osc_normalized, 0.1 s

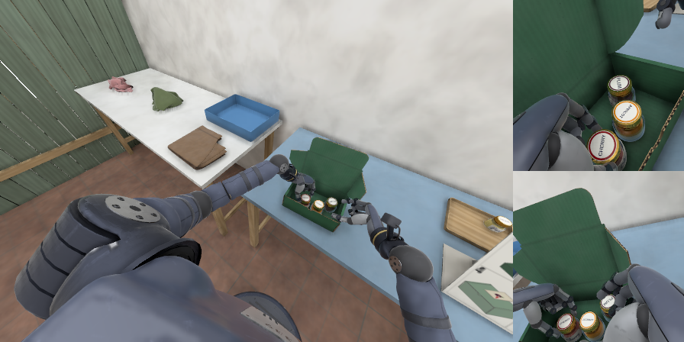R 516 -21 161, 12 81 -57, 99 -15 0, 38, tips 15 10 124, 15 83 125, 6 44 74, -10 41 66, -21 39 60. L 567 105 52, -17 -30 -94, -87 49 0, 24, tips 15 -19 124, 15 -72 125, 6 -45 63, -10 -43 56, -22 -41 51. Base. Head 35 48. Camera 115 45 675, 55 38 -74, 57 -82 0

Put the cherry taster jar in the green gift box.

[0.000, 0.000, 0.000, 0.000, 0.000, 0.000, 0.21, 0.000, 0.000, 0.000, 0.000, 0.000, 0.000, 0.000, 0.000, 0.000, 0.000, 0.000, 0.000, 0.000, 0.000, 0.000, 0.000, 0.000, 0.000, 0.000, 0.000, 0.000, 0.44, 0.000, 0.079, 0.012, -0.006, -0.072, 0.012, 0.000, 0.000, 0.000, 0.000, 0.000, 0.000, 0.000, 0.000, 0.000, 0.000, 0.000, 0.000, 0.000, 0.000]
